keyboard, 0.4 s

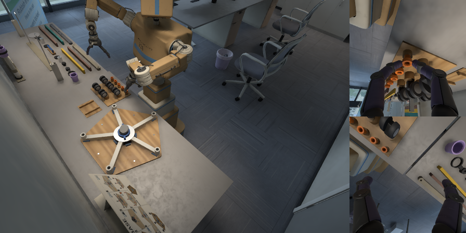R -519 879 1312, 0 100 1, -99 0 11, 126, tips 0 -85 140, 0 85 140. L -284 1026 1100, -39 92 12, -28 1 -96, 19, tips 0 17 146, 0 -19 146. Base. Camera 1067, 7 76 64, 100 -9 0

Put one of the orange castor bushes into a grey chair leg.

L> d11 r46 s21 x15 thumb 0 3 1 index 0 -4 2
